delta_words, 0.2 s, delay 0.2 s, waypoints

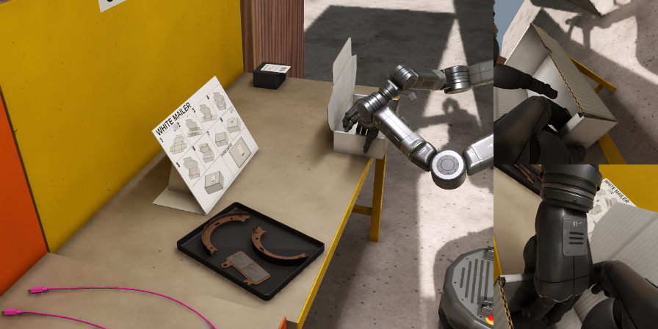R 352 934 1726, -25 97 -2, -91 -24 -32, 96, tips 15 -6 124, 21 111 122, 4 100 125, -13 100 121, -27 99 105. L 359 974 1665, -22 98 0, -40 -9 -91, 6, tips 14 -42 124, 21 -63 125, 4 -64 124, -12 -62 120, -27 -64 109. Base. Camera 1810, -3 52 85, 100 5 0

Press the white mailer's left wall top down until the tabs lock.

R left 4 up 5 away 3 tipaway 2 cw 1 tipright 5 close 19t500500500i499459506m500499500r500500500l500502500 L down 4 away 1 tipaway 0 close 6t504487495i500505499m500501499r500502499l500499500 B500500500
